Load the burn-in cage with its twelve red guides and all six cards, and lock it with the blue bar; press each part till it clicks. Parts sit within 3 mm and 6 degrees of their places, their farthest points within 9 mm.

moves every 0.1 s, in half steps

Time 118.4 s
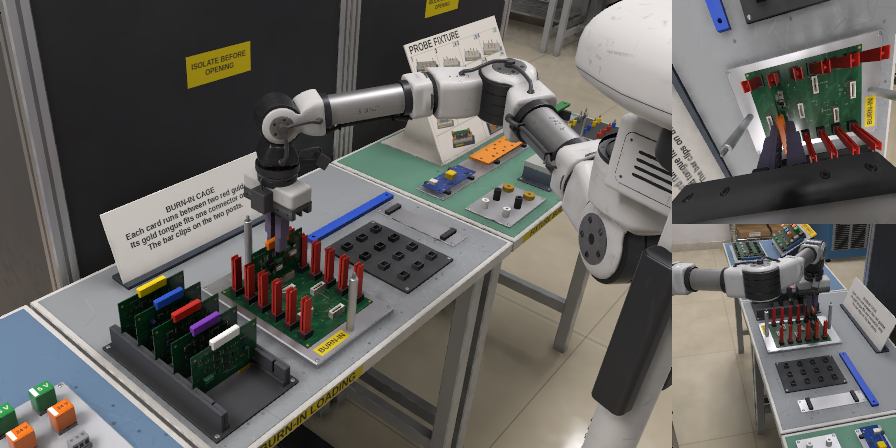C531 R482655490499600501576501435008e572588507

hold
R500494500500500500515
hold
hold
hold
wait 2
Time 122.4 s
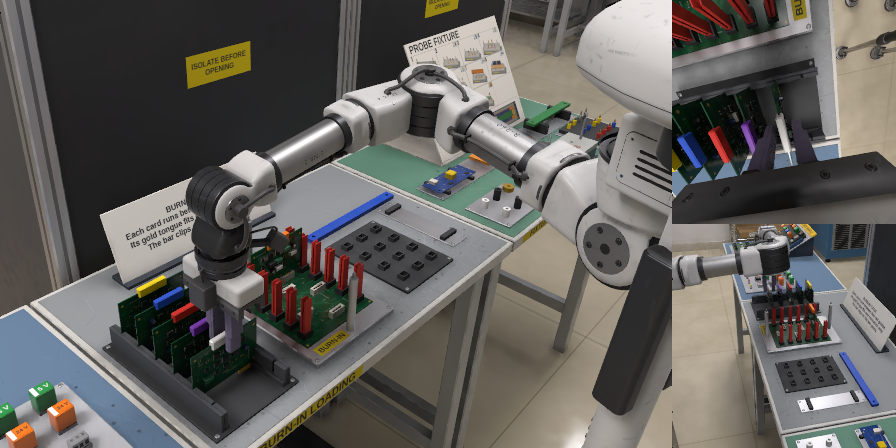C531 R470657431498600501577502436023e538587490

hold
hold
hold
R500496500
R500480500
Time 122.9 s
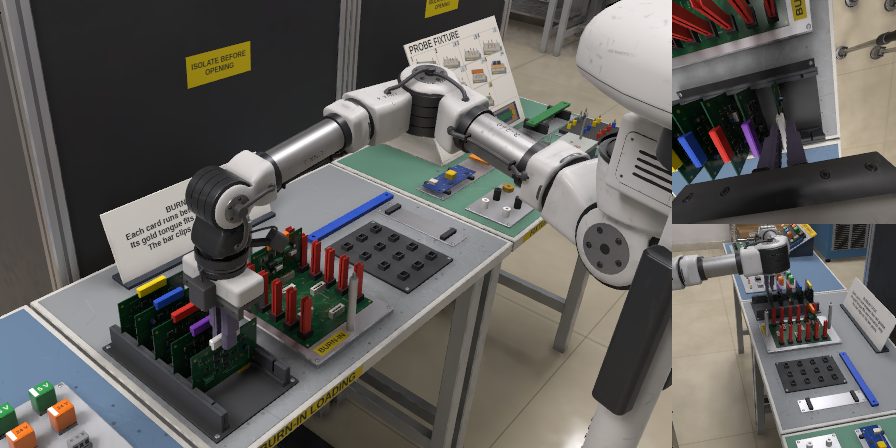C531 R470657431498600501577502436008e538586490

R500460500
R501434501
R504418507
R514418528
R527432551
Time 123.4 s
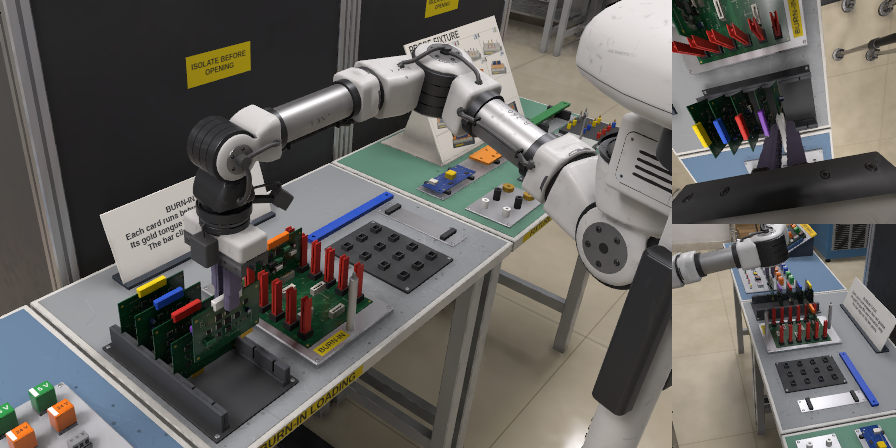C531 R471640434498600501577502436008e542579491

R538454574
R544470587
R548484594
R551488594
R551490594
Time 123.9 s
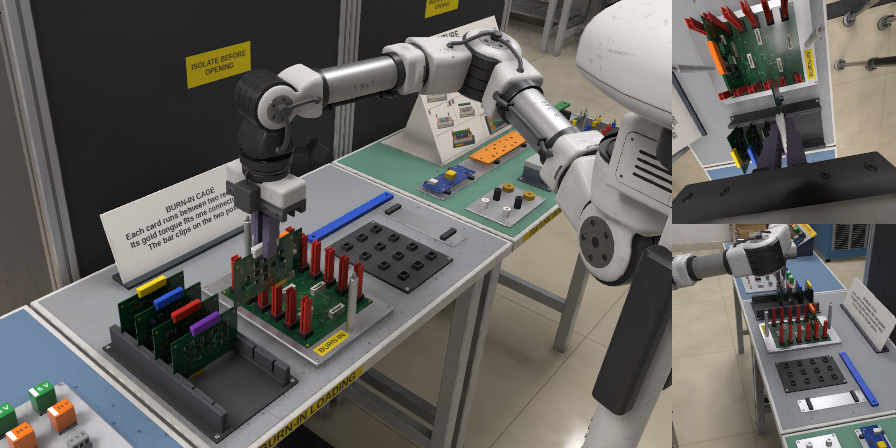C531 R483634456498600501577502436008e561576501

R551490594499500499500
R550492596
R548498591
R541510574
R529520552
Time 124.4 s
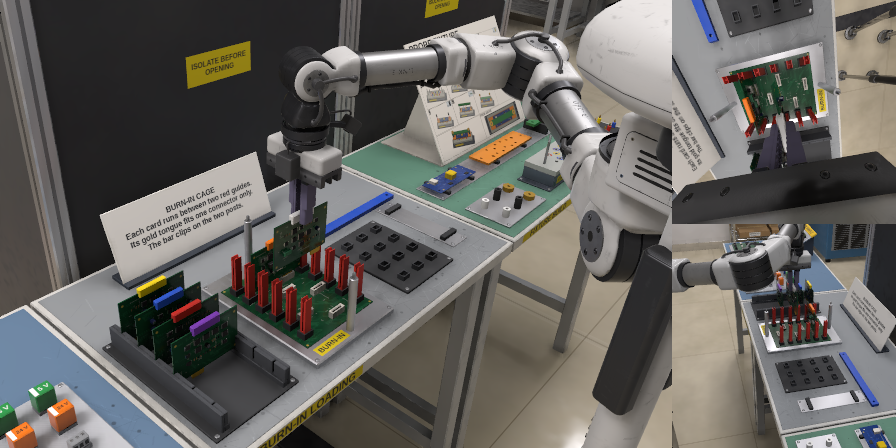C531 R494634478498600500577501436008e580577507

R514524528
R504522510
R499514501
R499508499
hold
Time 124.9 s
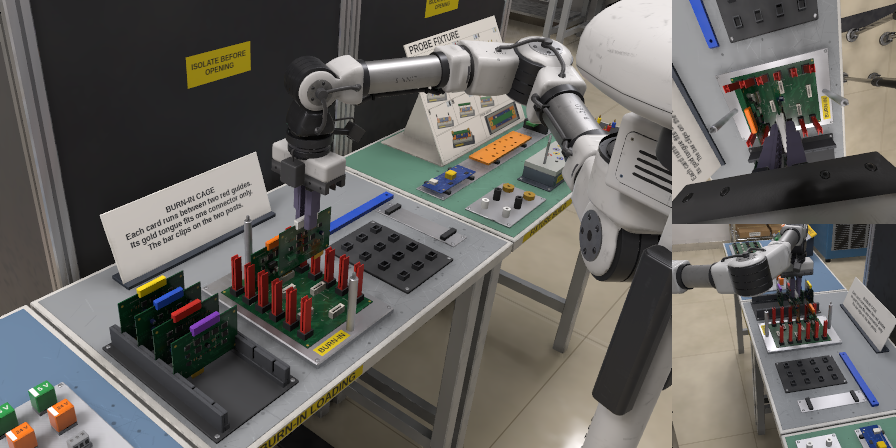C531 R495638480499600500577501436008e582579508

hold
R500500500
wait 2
R500506500500500497500
R500512500
R500520500
R500528500
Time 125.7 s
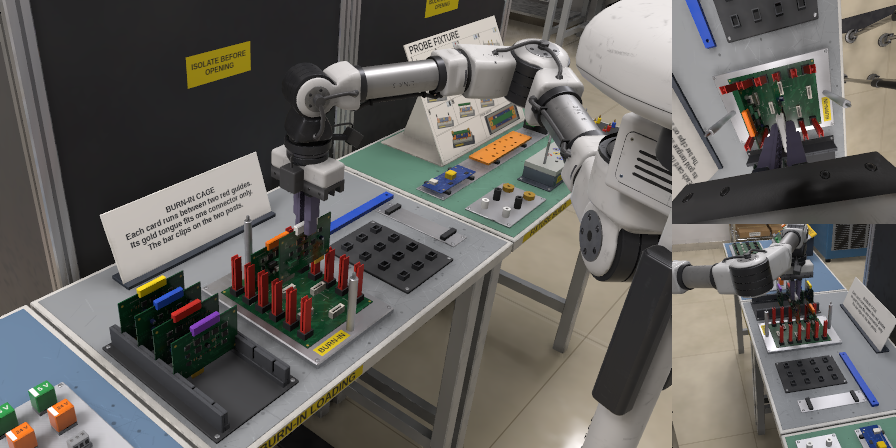C531 R495641480500600500577500436008e582580508

R500544500
R500556500
R500558500
R500548500e498528504
R500542500e498530504
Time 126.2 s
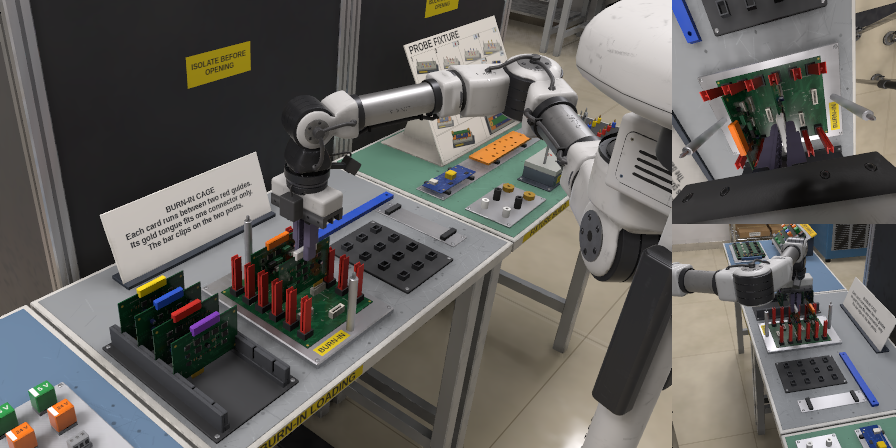C531 R495653480500600500577500436008e581586509

R500540500e497524503
R500538500
R500538500
R501538501
hold
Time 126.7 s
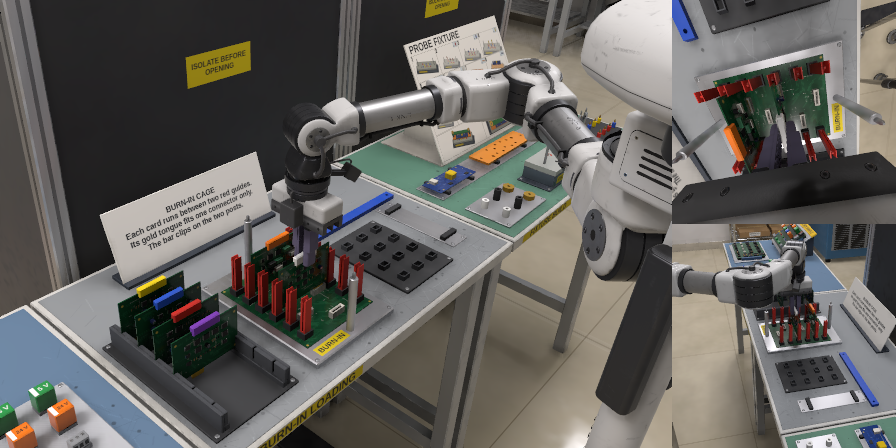C531 R495655480499600501577501436009e581589509

hold
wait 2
R501524501
R501512501
R501504501
R503496500
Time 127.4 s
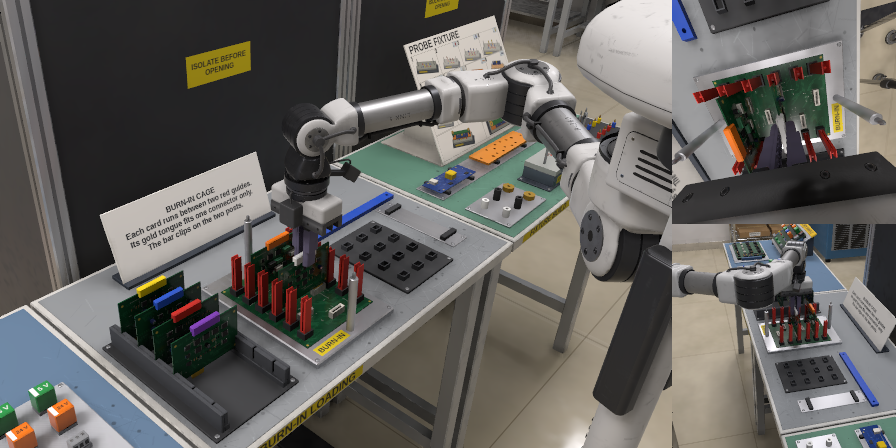C531 R495655480499600500577501436008e581589509

R503494500
hold
hold
R501494501500500500515
hold
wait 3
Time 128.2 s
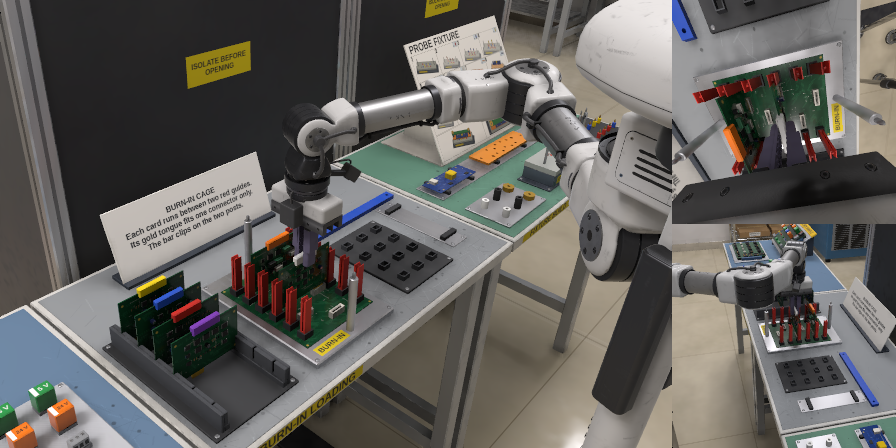C531 R495655480499600500577501436011e581588509

hold
hold
hold
R499490499
R500472500
R493460490
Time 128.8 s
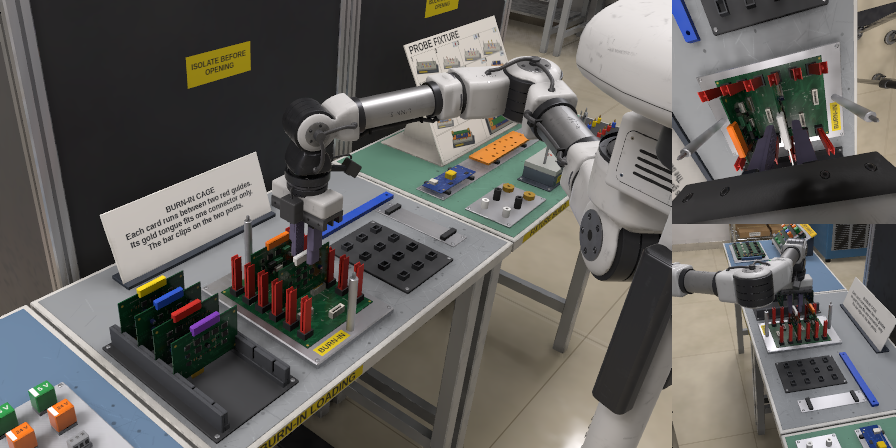C531 R495652480499600500577501436023e581587509

R480458475
R461466452
R445478431
R436488418
R432494413
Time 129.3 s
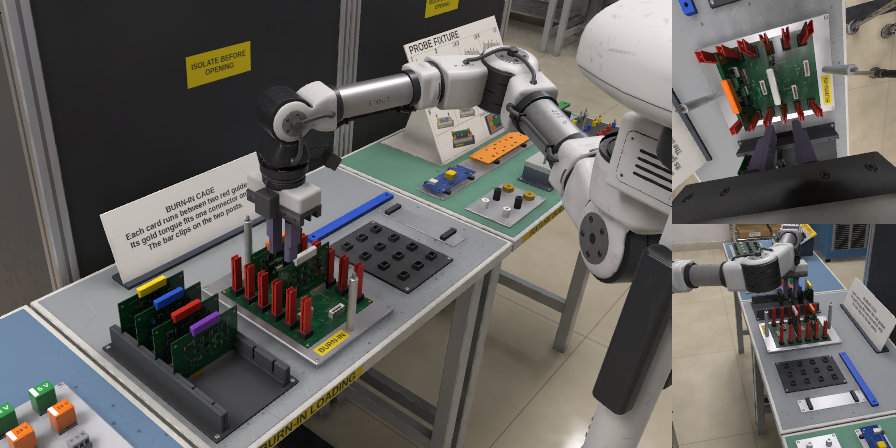C531 R485645467499600500577501436023e568583505

R432498416
R431498416
R431500416
R433504415500500500500
R441512424
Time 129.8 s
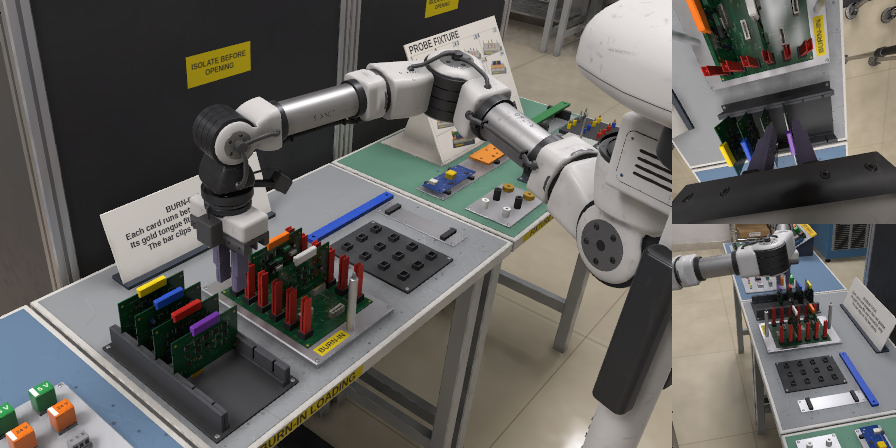C531 R468644446500600500577500436023e545582494

R454522441
R472526466
R486522485
R497514497
R501510501
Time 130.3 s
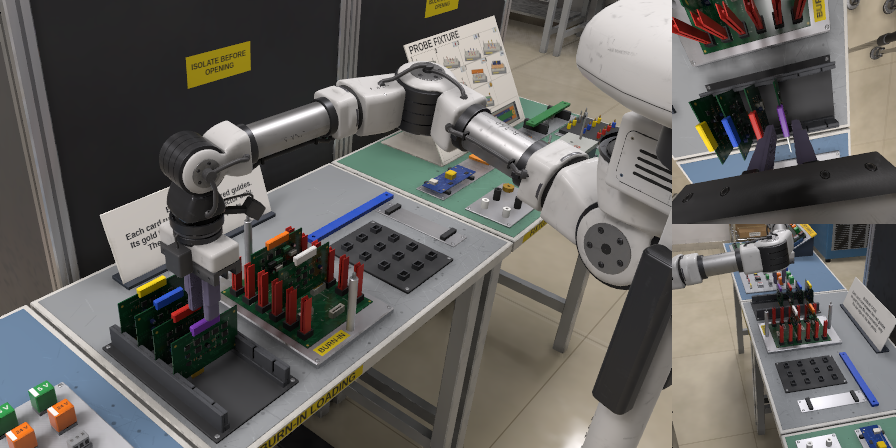C531 R461649437500600500577500436023e537585488

hold
R500502500
hold
hold
R500516500501500501500
R500532500
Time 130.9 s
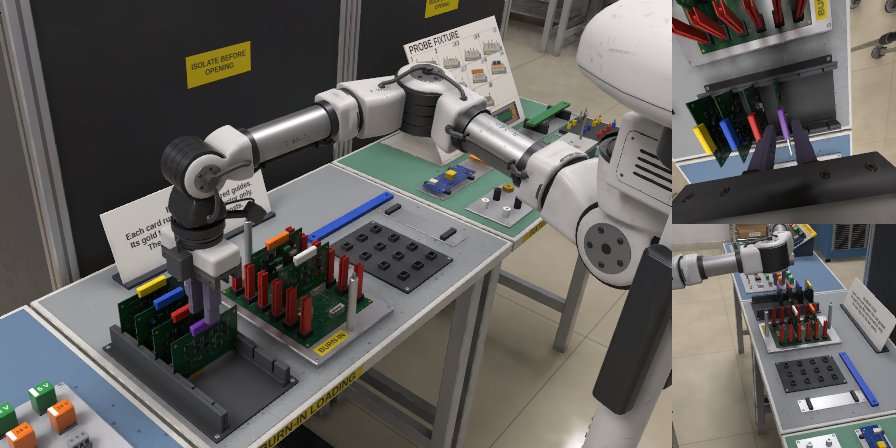C531 R462652438499600501577501436023e537586489

R501540501501500501500
R500532500501500501500
R500520500
hold
hold
R500498500500500500477
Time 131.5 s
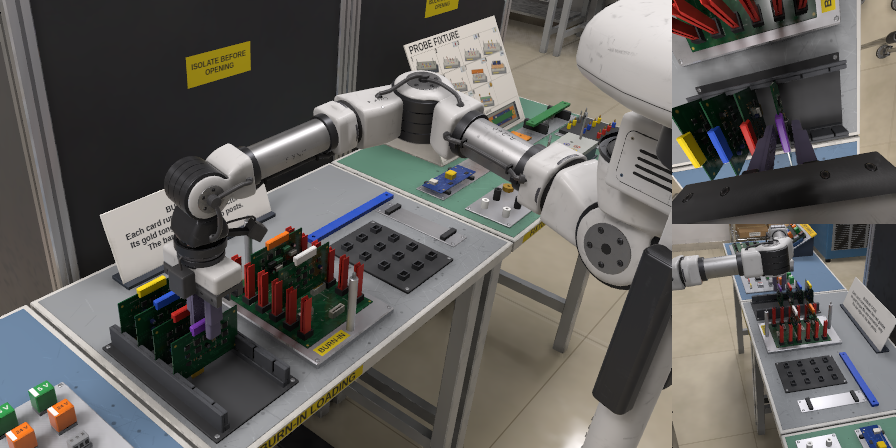C531 R462657438498600501577502436023e536589489

hold
hold
hold
hold
hold
R500498500
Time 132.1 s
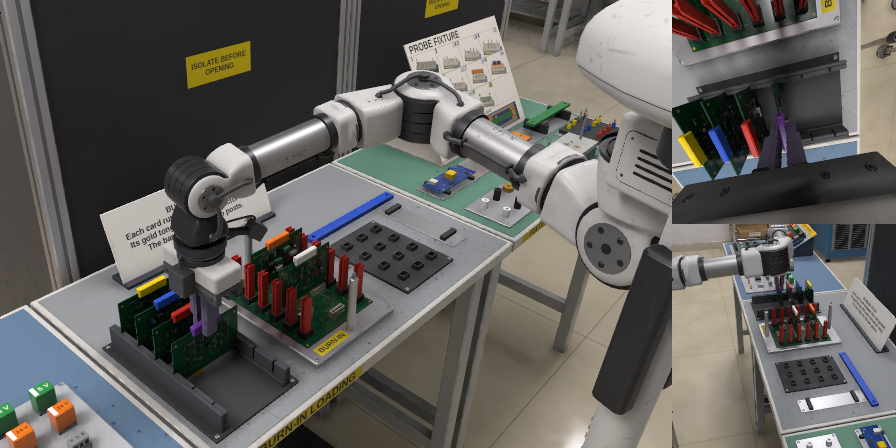C531 R461657438498600501577502436008e536589489

R500480500
R500458500
R500428500
R501408504
R506404522
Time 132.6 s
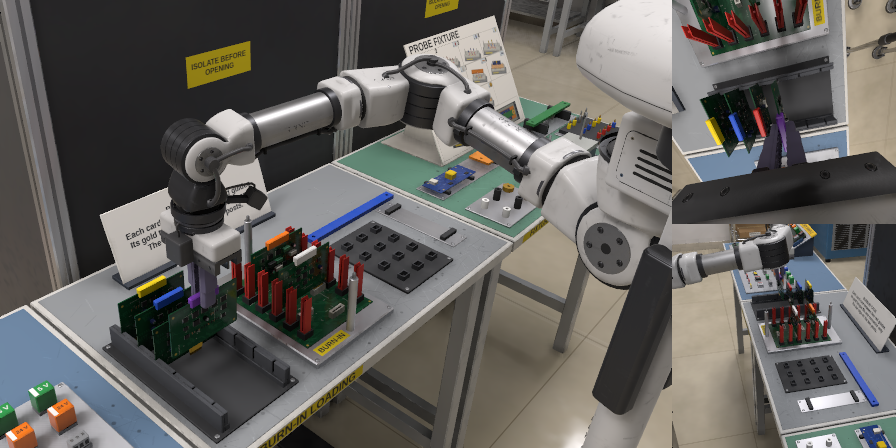C531 R462642438498600501577502436008e538582489

R512418543
R520440569
R524458592
R528472605499500499500e559500538
R528480607
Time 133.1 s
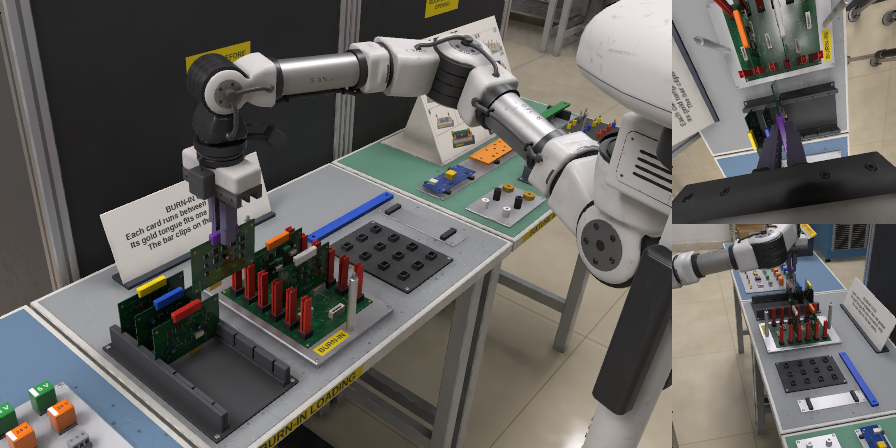C531 R467630458498600501577502436008e549576495

R529484606
R529484606
R529486606
R528490607
R527504600
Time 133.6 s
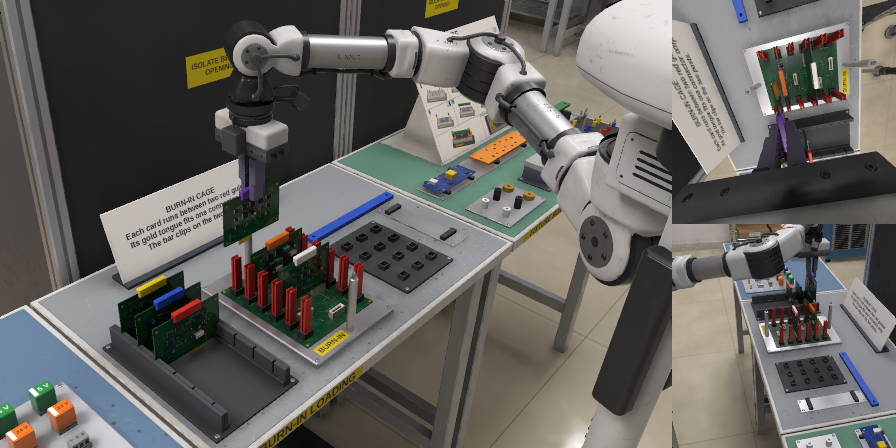C531 R474626485499600501577501436008e562577502

R523522587499500499500
R514542557
R507550529
R502544509
R501530501
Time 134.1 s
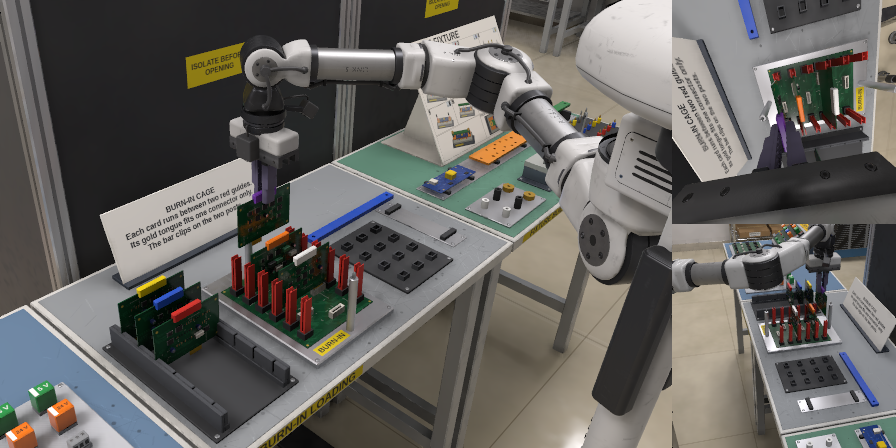C531 R476636495499600500577501436008e567582505

hold
R500506500
R500502500
hold
hold
hold
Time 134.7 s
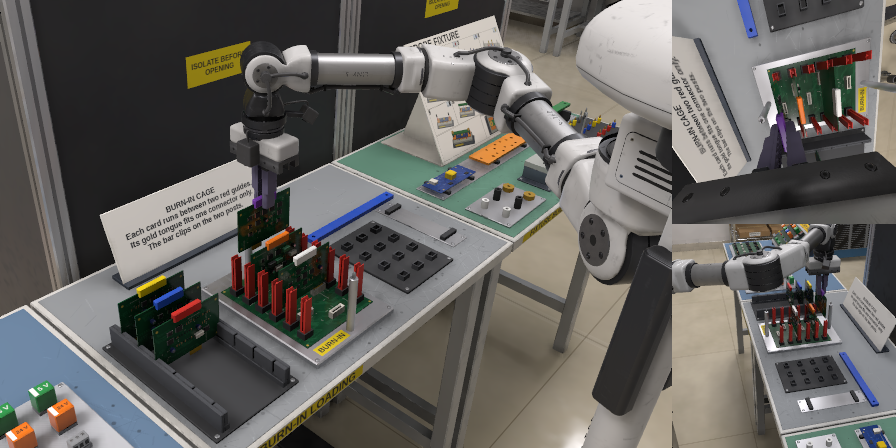C531 R476637495499600500577501436008e567583505

R500506500
R499512501501502501500
R499522501
R499530499
R499544499
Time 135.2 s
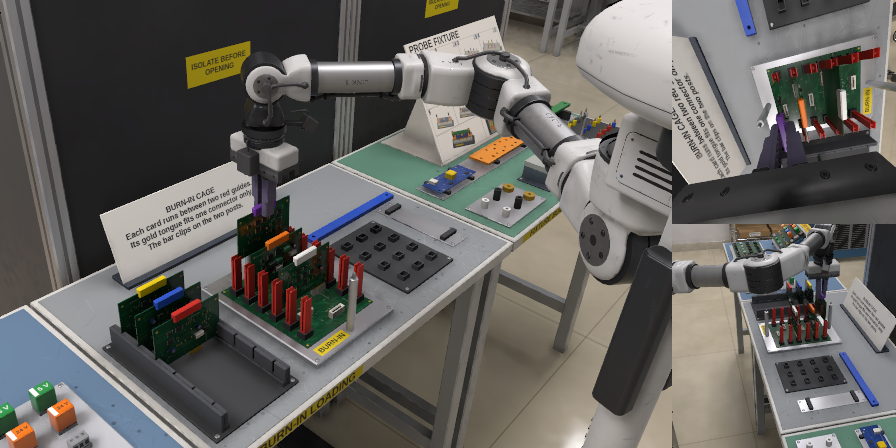C531 R476642495499600501576501435008e567585505

R500556500
R499556501
R500548500
R500544500
R500542500
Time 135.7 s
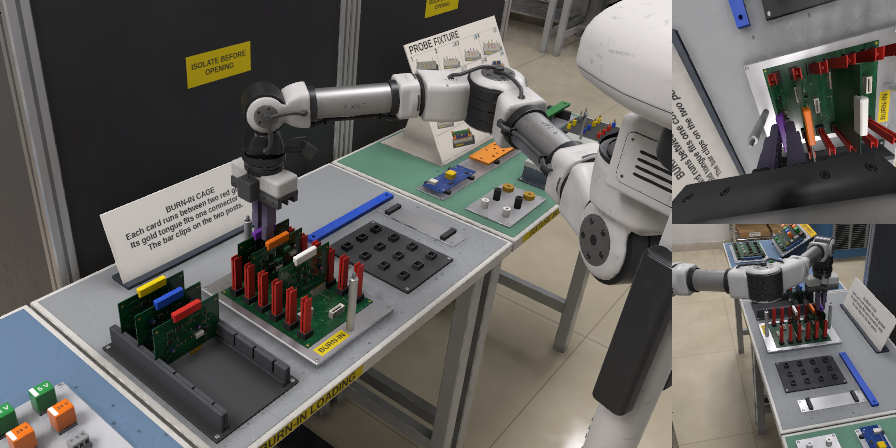C531 R476653496498600501576502435008e567591506

R500544500
R500546500
R500544500
hold
hold
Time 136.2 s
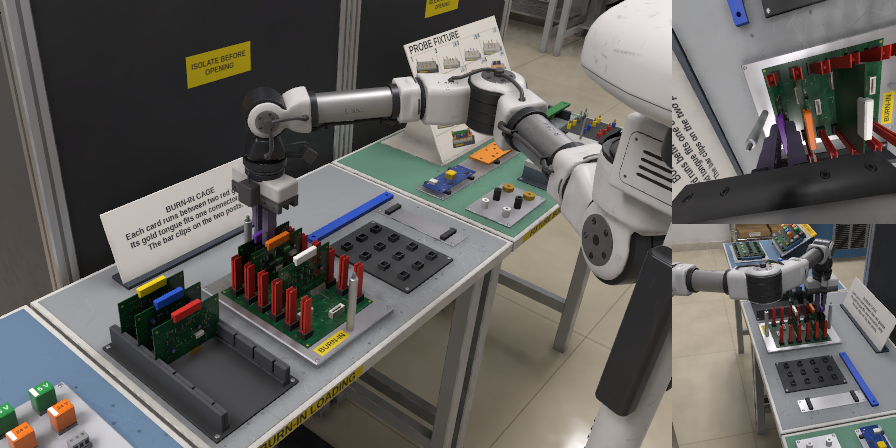C531 R476655495498600501576502435009e567592506

hold
hold
R500524500
R500512500
R500504500
R500496500
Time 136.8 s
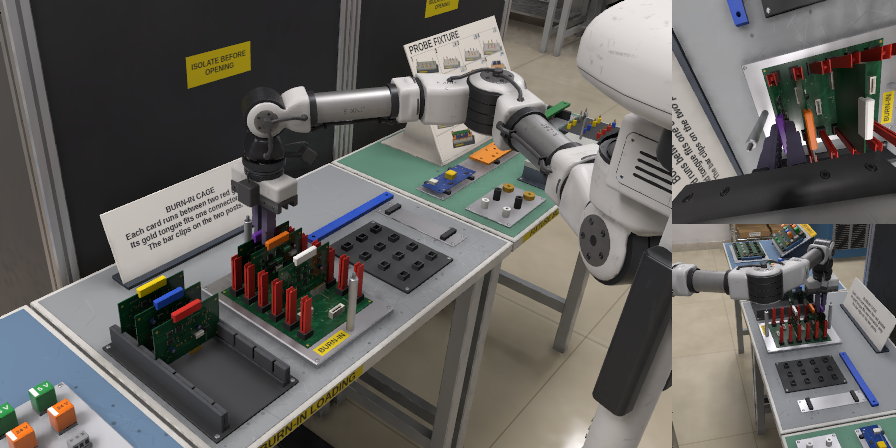C531 R476655496498600501576502435008e567592506

hold
R500494500
hold
hold
R500494500501500499515
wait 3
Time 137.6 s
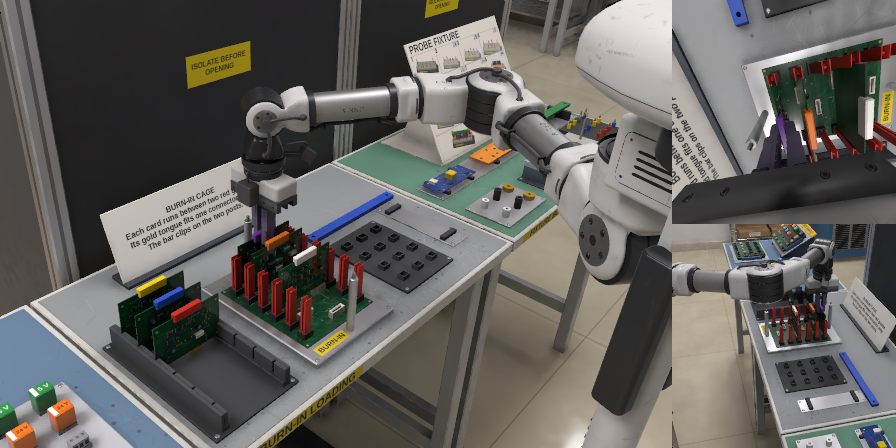C531 R476655496499600501576501435015e567591506

hold
hold
R500492500
R501472499
R495456488
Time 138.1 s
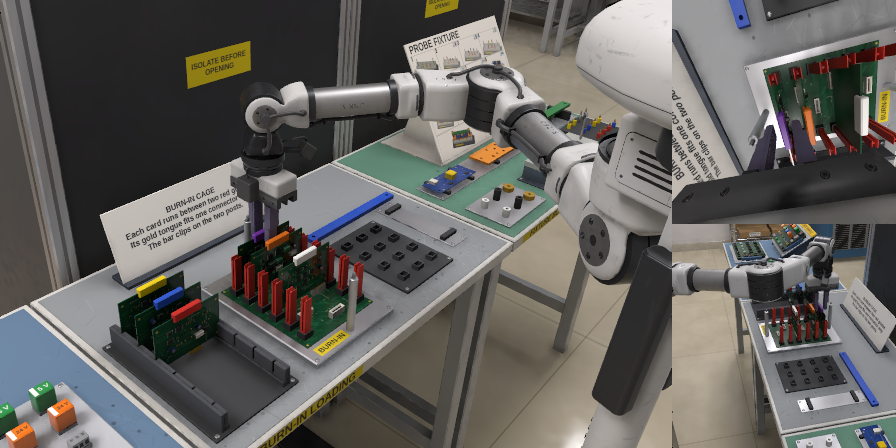C531 R476652496499600501576501435023e567590506

R486450470
R474460442
R464476419
R455492403
R454500399
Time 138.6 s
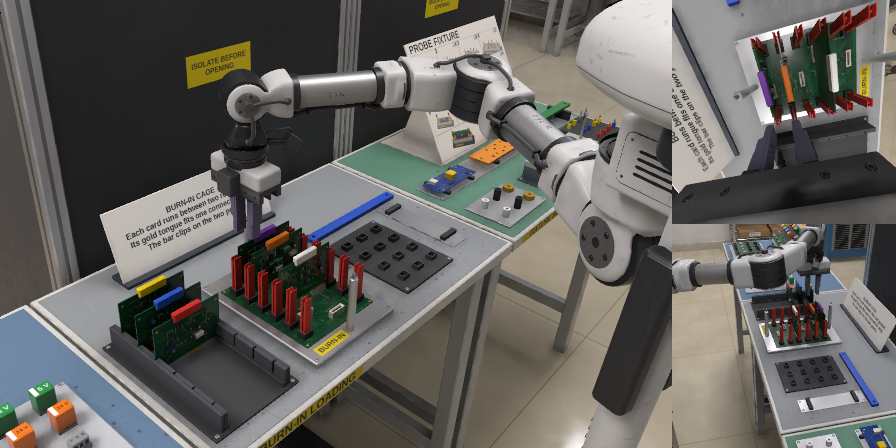C531 R469644480499600501576501436023e558585502

R454504399
R454504399
R454506399
R455508400
R461512411
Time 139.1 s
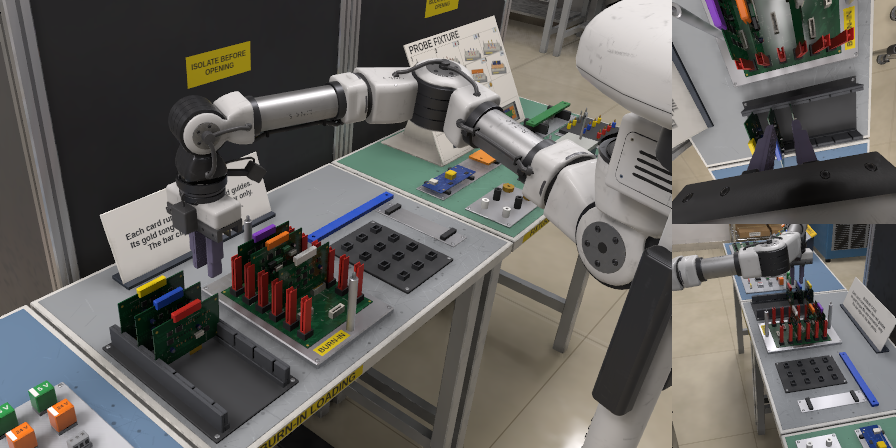C531 R458645455499600501576501435023e541585492

R468516426
R478520452
R490518480497498500500
R497514497
R501508501500500500500
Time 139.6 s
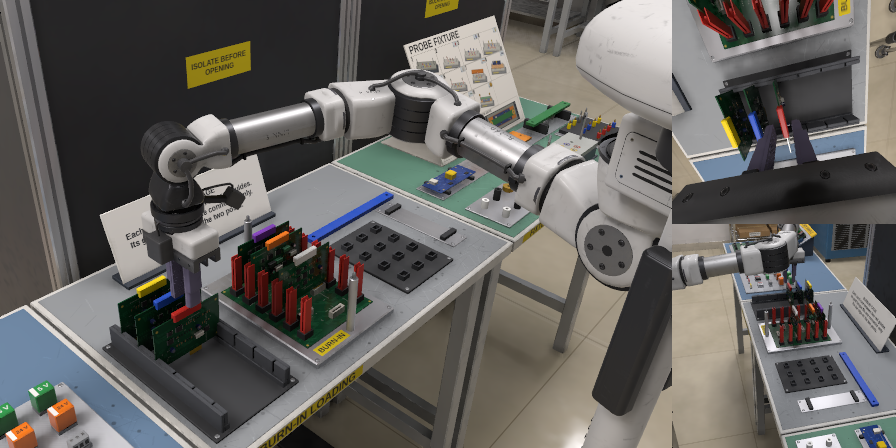C531 R454649444500600500577500436023e534588487

R500504500
hold
hold
hold
R500518500
R500532500501500501500
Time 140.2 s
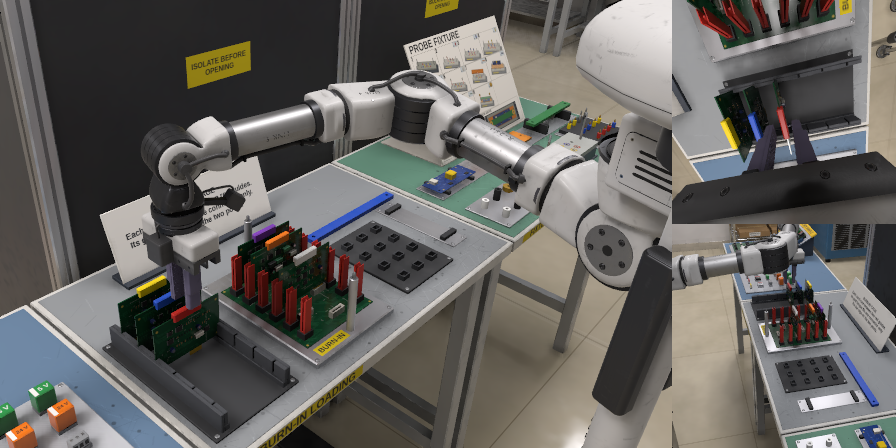C531 R453650444499600501577501436023e534588487

R500540500
R500532500501500504500
R500520500
hold
hold
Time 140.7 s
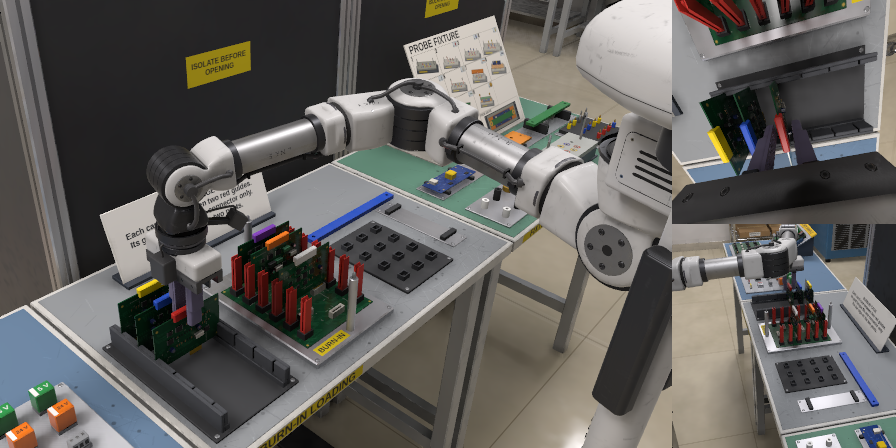C531 R453657444497600501577503436023e534591487

R500500500500500500477
hold
hold
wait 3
R501496499
R501478499
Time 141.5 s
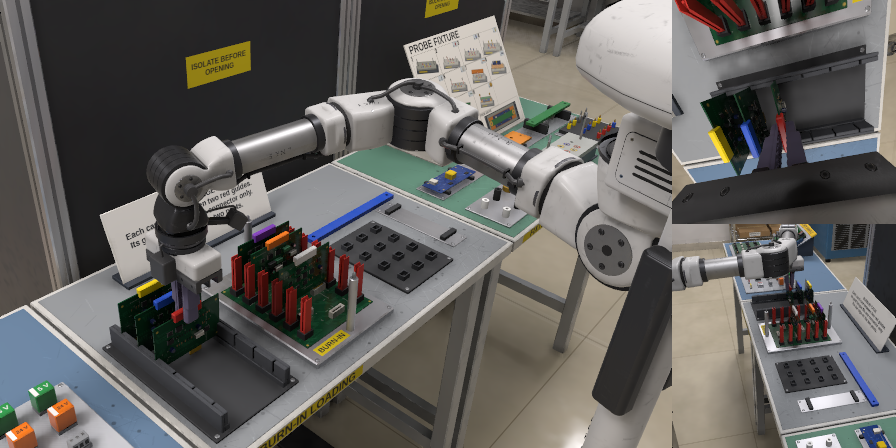C531 R453657445497600501576503436008e534591487

R501452499
R501420499e499468496
R504404502
R524408511
R549424523499500499500
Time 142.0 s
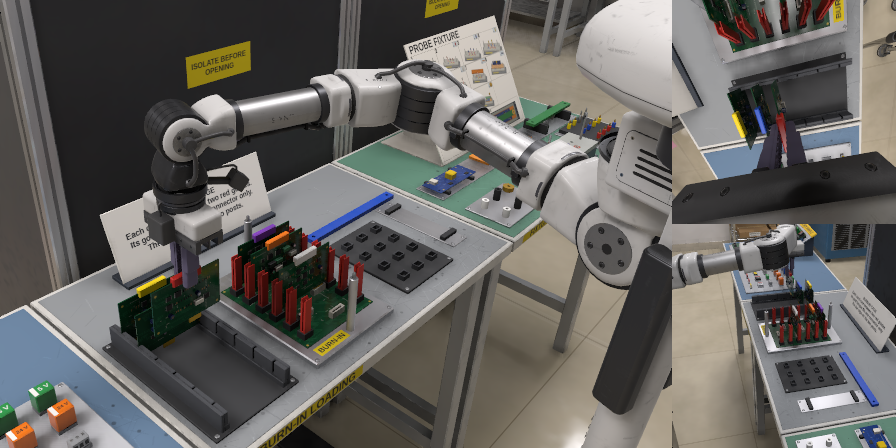C531 R455639445497600501577503436008e537583488

R576450536
R594472544
R605488550
R608494550
R608496550
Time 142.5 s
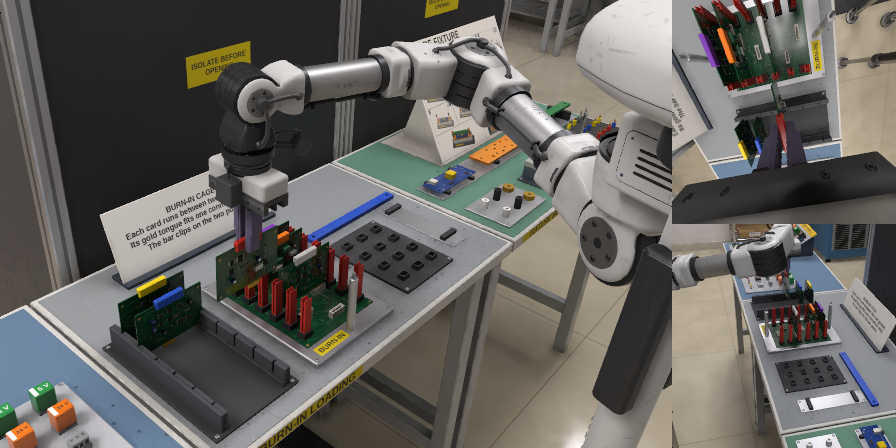C531 R478632456497600501577503436008e558578500

R607498549499500496500
R605500550
R603504550
R586516541e597518520
R564526528e573526515
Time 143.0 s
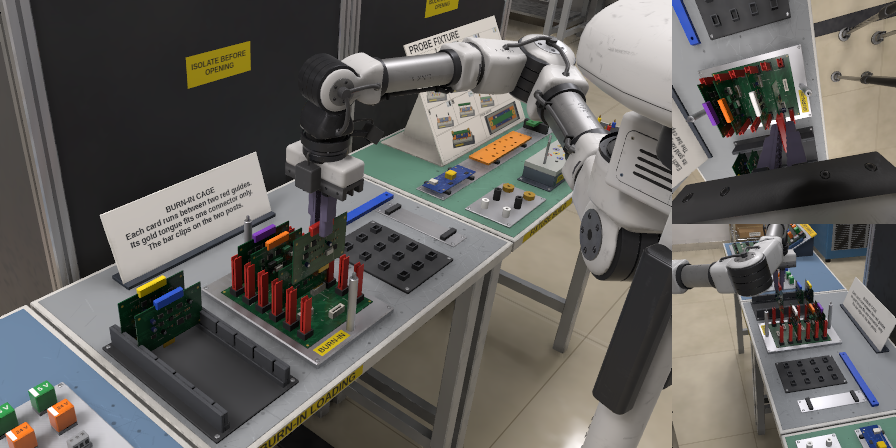C531 R503633468499600501577501436008e585579508

R532528514
R511522506
R500514500
R500508500
hold
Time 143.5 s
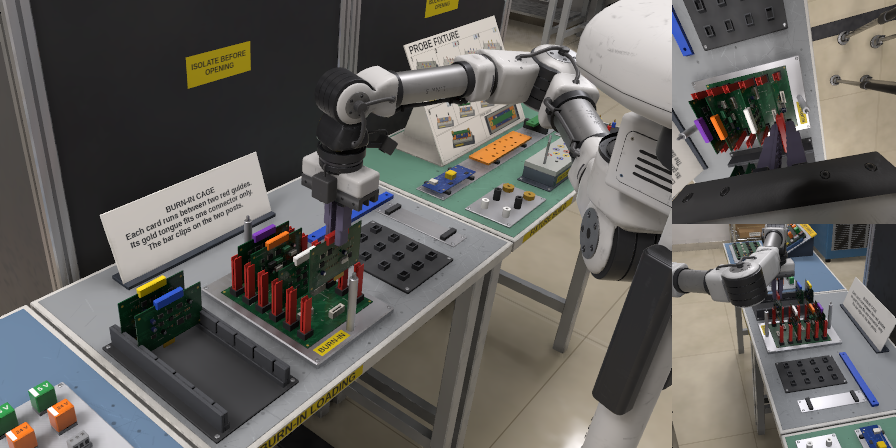C531 R507638470500600500577501436008e589583509

hold
hold
R497506500
R497514500499500501500
R499522499
R500530500
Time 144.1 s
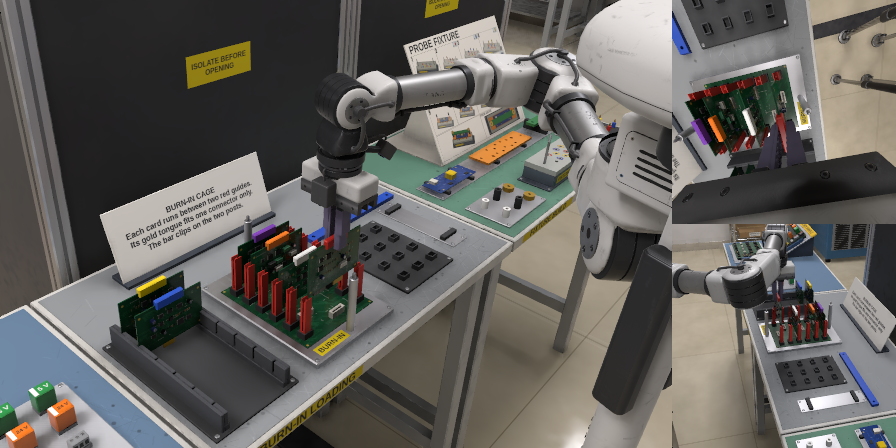C531 R507640470499600500577501436008e589584509

R500544500
R500556500
R500556500
R500548500
R500540500
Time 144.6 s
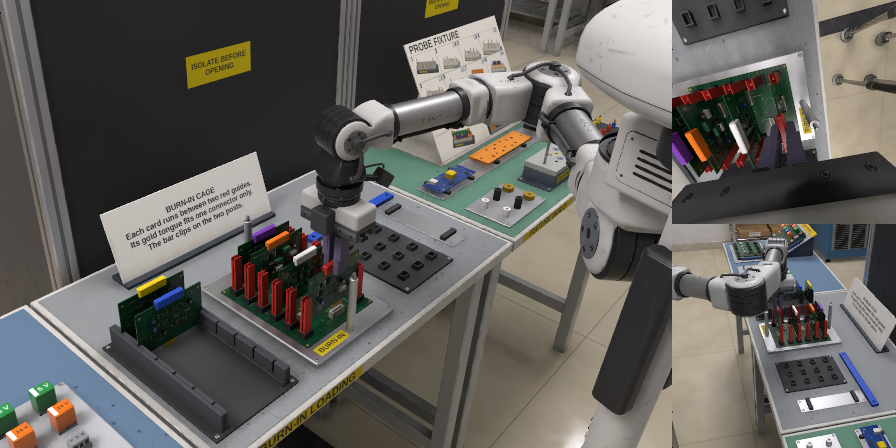C531 R507652470499600500577501436008e589590510

R499536499
R497536500
R499534501
R500534500
hold
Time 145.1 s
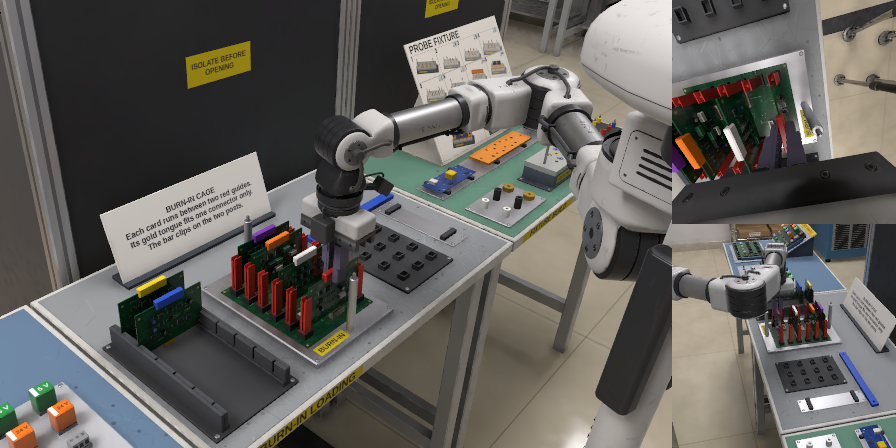C531 R507655470498600500577501436009e589591510

hold
hold
hold
R499522501
R499512501
R499504501
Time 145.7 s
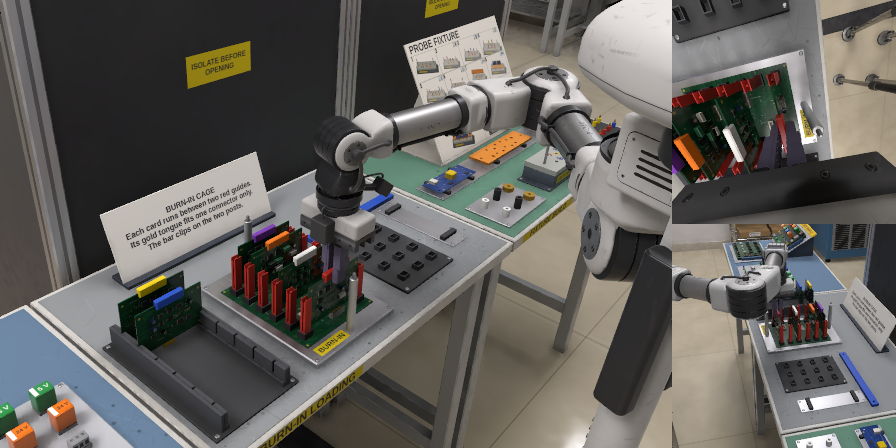C531 R507655470499600500577501436008e589591510

R500496500
hold
R500494500
hold
hold
R500494500500500500515
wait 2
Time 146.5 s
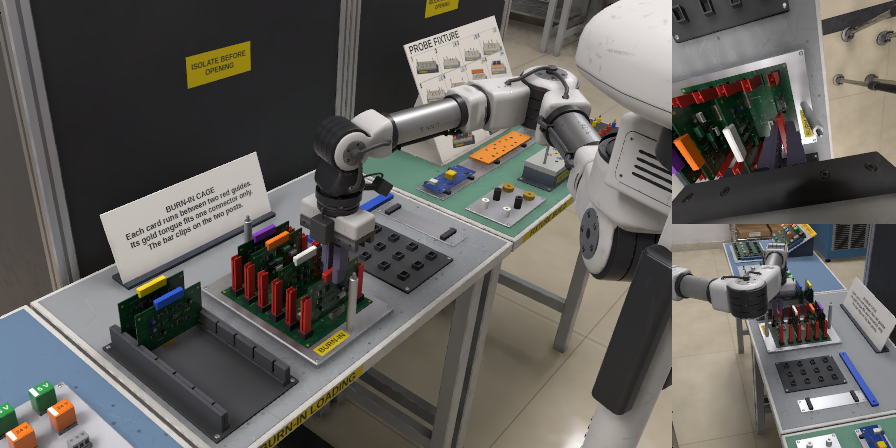C531 R507655470499600500577500436010e589591510

hold
hold
hold
R500492500
R500474500
R489460497
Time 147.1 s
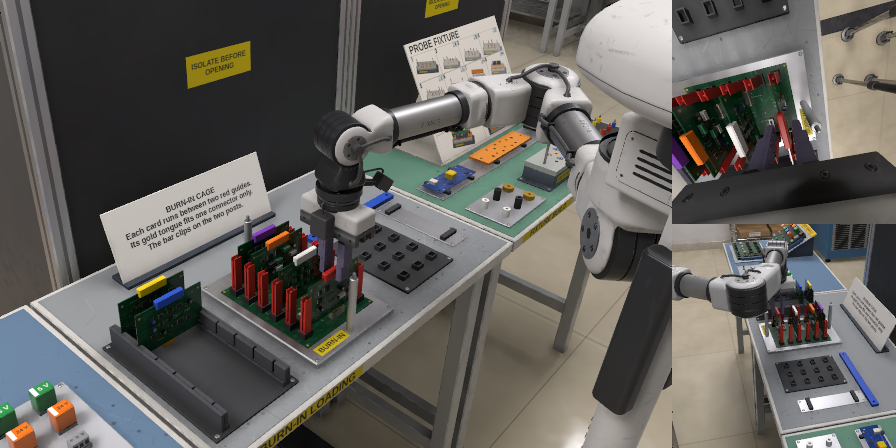C531 R507652470499600500577501436023e589590510

R469458490
R443466482
R418478475
R402488470
R397496470
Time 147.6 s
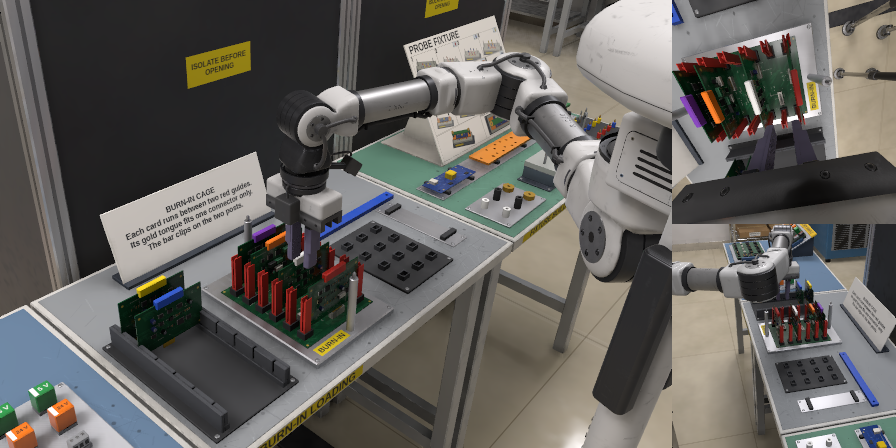C531 R492645465499600500577500436023e573586507

R397498470
R397498470503500500500
R395498468
R395500468
R397502470
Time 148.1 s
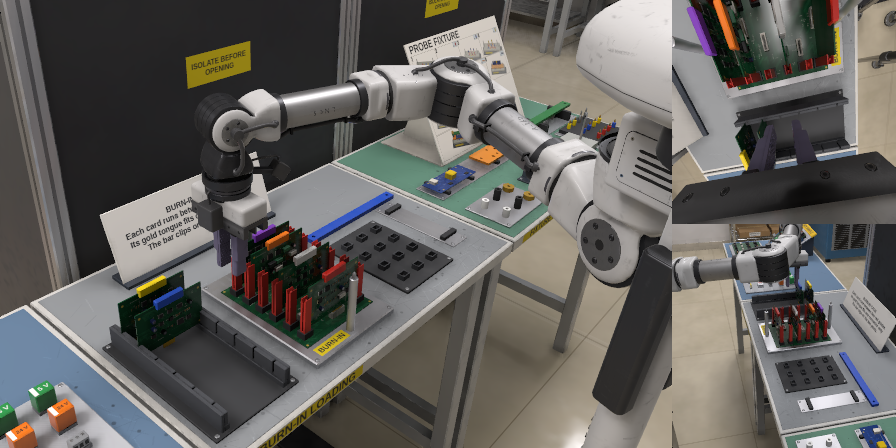C531 R466644457500600500577500436023e548586496

R398504471
R409512475
R430522480
R458528490
R480526496
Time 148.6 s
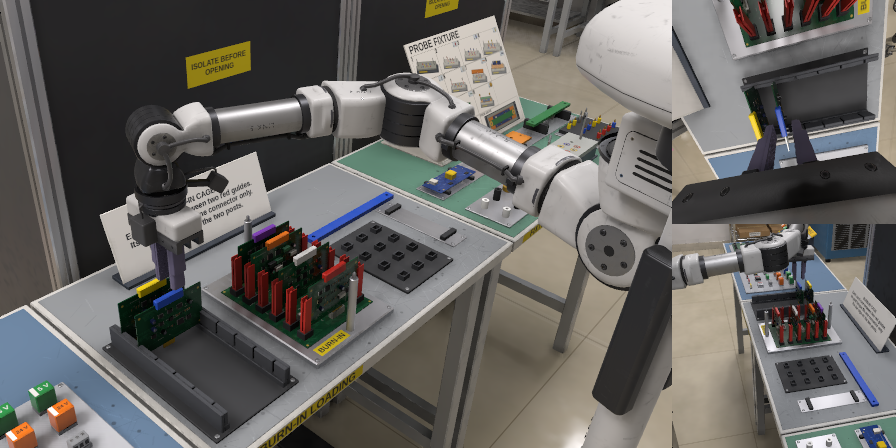C531 R446647451500600501577501436023e531589484

R494516500
R500508500
hold
hold
hold
